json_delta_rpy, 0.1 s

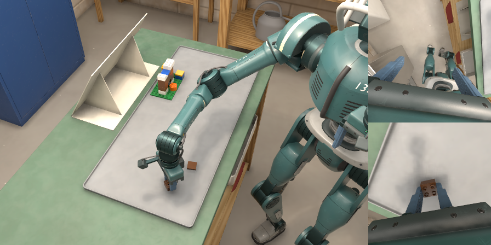R 558 -209 29, 1 0 -100, -13 -99 0, 30. L 296 193 404, 0 0 -100, 0 -100 0, 110. Base. Camera 908 391 1089, -38 -56 -74, -83 56 0

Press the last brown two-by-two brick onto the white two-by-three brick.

{"right": {"position": {"x": -10.1, "y": -16.4, "z": 7.1}, "rotation": {"roll": -0.1, "pitch": 0.0, "yaw": 1.9}, "grip": 0.01}}
